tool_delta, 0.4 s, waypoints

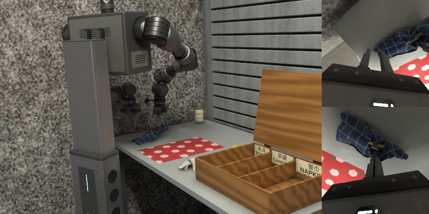R -41 551 2112, -8 100 3, 28 0 96, 2. L -198 537 2109, 2 100 4, 96 -1 -29, 28. Base. Camera 639, -1 21 98, 100 6 0

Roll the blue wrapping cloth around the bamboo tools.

R500500500500500500498 L479517509499502531500 B500500500
